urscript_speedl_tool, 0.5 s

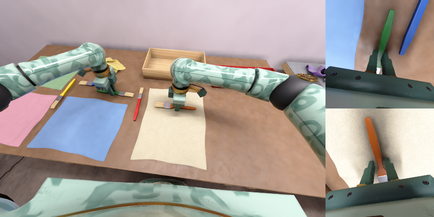R 70 466 312, 1 100 0, -13 0 -99, 26. L -260 466 400, -1 100 -1, 14 1 99, 12. Base. Camera 479, 0 84 54, 100 0 0

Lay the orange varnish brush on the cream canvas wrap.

speedl(in_tool([0.033, -0.010, -0.082, 0.00, 0.00, 0.00]), a=5) # right
rq_move(194) # right
speedl(in_tool([0.000, 0.000, 0.000, 0.00, 0.00, 0.00]), a=5) # left
rq_move(234) # left
set_base([0.000, 0.000, 0.000])
